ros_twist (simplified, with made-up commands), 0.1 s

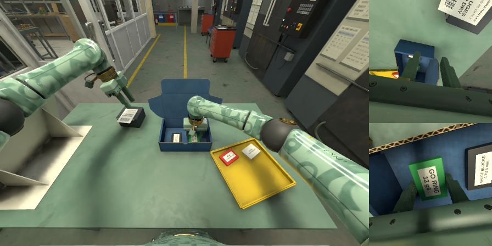R 539 -53 27, 0 -1 -100, 1 100 -1, 56. L 594 248 212, 0 -32 -95, 100 -1 0, 40. Base. Head 0 46. Camera 139 0 550, 69 0 -72, 0 -100 0

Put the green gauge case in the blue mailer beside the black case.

right_twist: {linear: {x: 0.005, y: 0.001, z: -0.040}, angular: {x: 0.00, y: 0.00, z: 0.00}}
right_gripper: {position: 0.068}
left_twist: {linear: {x: 0.000, y: 0.000, z: 0.000}, angular: {x: 0.00, y: 0.00, z: 0.00}}
left_gripper: {position: 0.040}
cmd_vel: {linear: {x: 0.000, y: 0.000}, angular: {z: 0.00}}
head: {pan: 0.00, tilt: 0.00}
